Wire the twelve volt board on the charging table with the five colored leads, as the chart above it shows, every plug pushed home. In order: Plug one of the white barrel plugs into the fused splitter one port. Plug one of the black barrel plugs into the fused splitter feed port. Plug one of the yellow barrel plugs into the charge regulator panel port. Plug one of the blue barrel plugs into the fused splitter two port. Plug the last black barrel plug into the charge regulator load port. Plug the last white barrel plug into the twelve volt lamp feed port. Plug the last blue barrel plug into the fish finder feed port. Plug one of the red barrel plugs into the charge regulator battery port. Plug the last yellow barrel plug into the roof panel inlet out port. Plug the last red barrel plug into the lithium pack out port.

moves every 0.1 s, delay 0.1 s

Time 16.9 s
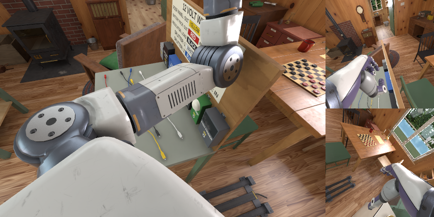C552 R653513214500600500569500572096t515488623i521606624m504606625r487607622l472604602e596509141 L523515383533592523544507410015t517474606i517432608m506457574r490460566l479461560e532548321 E544552

L445498483e497482502
L444498484e495479504
L444499484e492478507
L445499484e489477510
L446499484e486474511
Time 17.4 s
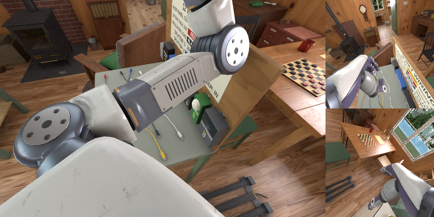C552 R653513214500600500569500572096t515488623i521606624m504606625r487607622l472604602e596509141 L494515375532592523544507410015t517474606i517432608m506457574r490460566l479461560e530538322 E544552

L445499484e482472513
L446500485e479472514
L450500486e478473513
L460500488e479477511
L471500491e484483508
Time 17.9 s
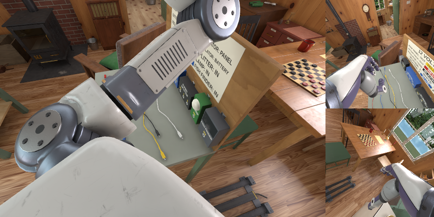C552 R654513214500600500569500572096t515488623i521606624m504606625r487607622l472604602e596509141 L468515367532592523544507410015t517474606i517432608m506457574r490460566l479461560e521524329 E544552

L485500495
hold
hold
hold
hold
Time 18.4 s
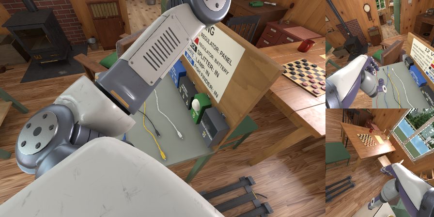C552 R653513214500600500569500572096t515488623i521606624m504606625r487607622l472604602e596509141 L458515364532592523544507410015t517474606i517432608m506457574r490460566l479461560e516520331 E544552

hold
L500500501
L500500503500498500500
L499499507501496500500e497508506
L497499513501494501500e495513510
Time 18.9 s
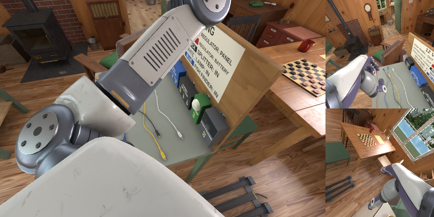C552 R654513214500600500569500572096t515488623i521606624m504606625r487607622l472604602e596509141 L458515364532592523545507411015t517474606i517432608m506457574r490460566l479461560e516520331 E544552

L496499518502492501500e494518513
L496499523503490501500e493523515
L497499527504488501500e489529518
L498500532504487501500e487534519
L499501536505487502500e484538519
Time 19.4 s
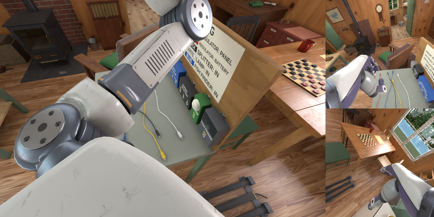C552 R653513214500600500569500572096t515488623i521606624m504606625r487607622l472604602e596509141 L456514376525591533560513421015t517474606i517432608m506457574r490460566l479461560e513531338 E544552

L500503540507487502500e481544519
L503506543508487502500e477546519
L506510546508488501500e472548516
L509515547508490501500e466551514
L511521548509492500500e464549510
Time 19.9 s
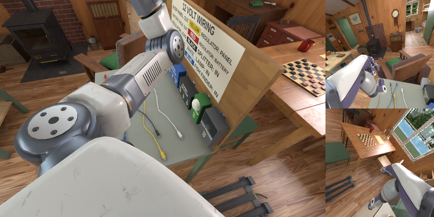C552 R653513214500600500569500572096t515488623i521606624m504606625r487607622l472604602e596509141 L457517399512587548576523439015t517474606i517432608m506457574r490460566l479461560e501553348 E544552

L513530549508493499500e458550507
L515538549507494498500e454548503
L513547546505495497500e452543499
L511556543503496496500e450539496
L507563537502496494500e449534493
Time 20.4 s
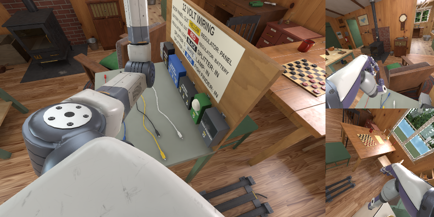C552 R653513214500600500569500572096t515488623i521606624m504606625r487607622l472604602e596509141 L463536425507581558583528451015t517474606i517432608m506457574r490460566l479461560e479578351 E544552

L503568532500495493500e448528490
L497572526498494493500e448521488
L490576520497493492500e449516487
L484574513497491492500e452512486
L478571507496490493500e456506487
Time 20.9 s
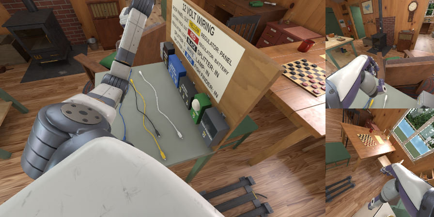C552 R654513214500600500569500572096t515488623i521606624m504606625r487607622l472604602e596509141 L462574439510581557590516461015t517474606i517432608m506457574r490460566l479461560e452591345 E544552

L474566503496489493500e459502487
L471559499496489493500e464498489
L469553495496488494500e468496490
L470544494497489496500e473494491
L472537493498490497500e478494493
